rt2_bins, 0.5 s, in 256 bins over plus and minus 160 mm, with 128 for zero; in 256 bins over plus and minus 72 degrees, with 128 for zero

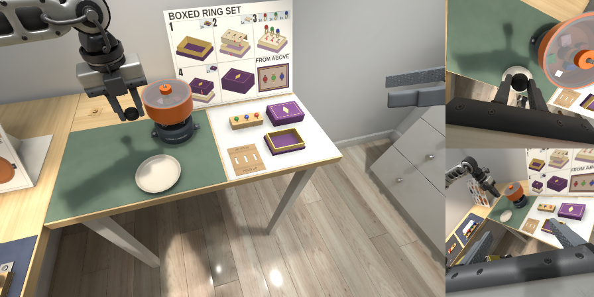R 388 -266 292, 38 80 -46, 80 -54 -28, 110. L 474 216 164, 0 0 -100, 41 -91 0, 31. Base. Camera 116 1 481, 62 1 -78, 1 -100 0

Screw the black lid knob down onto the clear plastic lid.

0 128 128 128 128 128 128 0 179 91 172 128 128 162 255 128 128 128
